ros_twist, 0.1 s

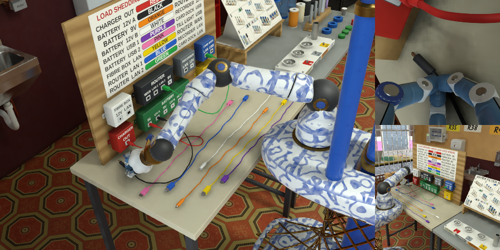R 586 420 15, 74 -1 -68, -68 2 -74, 0, tips 0 -5 145, 5 3 146, -5 3 146. Base. Camera -273 1089 975, 52 -61 -60, -80 -60 -8

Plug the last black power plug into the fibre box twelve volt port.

twist: {linear: {x: -0.071, y: 0.001, z: 0.000}, angular: {x: 0.00, y: 0.00, z: 0.00}}
gripper: {position: 0.060}
thumb: {thumb_x: 0.000, thumb_y: 0.000, thumb_z: 0.000}
index: {index_x: 0.000, index_y: 0.000, index_z: 0.000}
middle: {middle_x: 0.000, middle_y: 0.000, middle_z: 0.000}
cmd_vel: {linear: {x: 0.000, y: 0.000}, angular: {z: 0.00}}
